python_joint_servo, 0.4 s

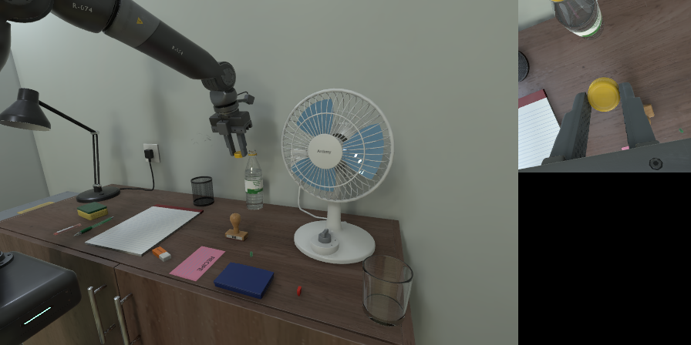R joints -44 31 27 86 -9 49 -15, 338 619 233, 2 32 -95, 100 -8 0, 31. Camera 723 -80 383, -40 88 -27, 91 40 -4
arm.servo_j([-0.762, 0.534, 0.476, 1.497, -0.159, 0.852, -0.265])
arm.gripper.move(0.031)

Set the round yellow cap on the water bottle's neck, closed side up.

arm.servo_j([-0.891, 0.710, 0.473, 1.160, -0.211, 0.976, -0.265])
arm.gripper.move(0.025)
